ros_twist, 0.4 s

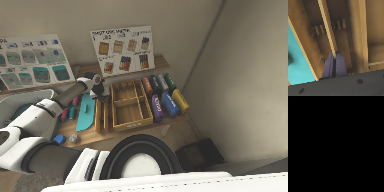R 661 248 71, 0 0 -100, 17 -98 0, 4. Base. Camera 245 -5 643, 62 -4 -78, -7 -100 0

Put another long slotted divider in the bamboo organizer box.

twist: {linear: {x: 0.002, y: -0.008, z: 0.175}, angular: {x: 0.00, y: 0.00, z: 0.00}}
gripper: {position: 0.000}
cmd_vel: {linear: {x: 0.000, y: 0.000}, angular: {z: 0.000}}
